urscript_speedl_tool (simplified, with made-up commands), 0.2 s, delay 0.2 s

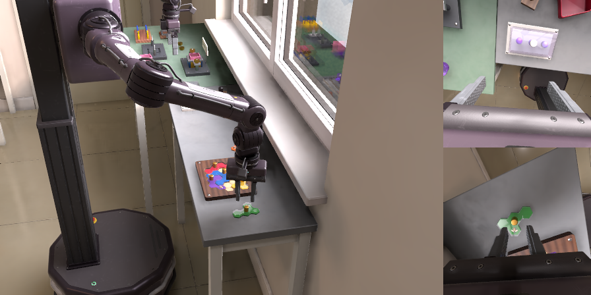R 77 879 1107, 0 100 0, -99 0 10, 32. L -194 702 1860, 0 100 0, 25 0 -97, 110. Base. Camera 936, 0 54 84, 100 -1 0

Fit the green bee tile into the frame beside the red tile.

right: speedl(in_tool([0.005, 0.000, 0.002, 0.00, 0.00, 0.00]), a=5)
right: rq_move(181)
left: speedl(in_tool([0.000, 0.000, 0.000, 0.00, 0.00, 0.00]), a=5)
left: rq_move(0)
set_base([0.000, 0.000, 0.00])
